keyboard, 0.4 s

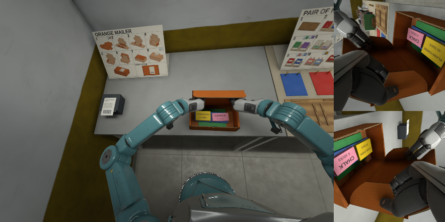R 231 650 307, 11 70 71, -99 5 11, 0, tips 16 40 123, 21 55 124, 4 56 123. L 32 650 324, 0 69 72, -100 -6 5, 0, tips 16 -42 122, 20 -56 123, 5 -55 123. Base. Camera 1648, -14 91 38, 99 15 0

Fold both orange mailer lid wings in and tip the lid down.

R> a2 f22 s28 i15 l1 x1 L> a2 f22 s28 i15 l1
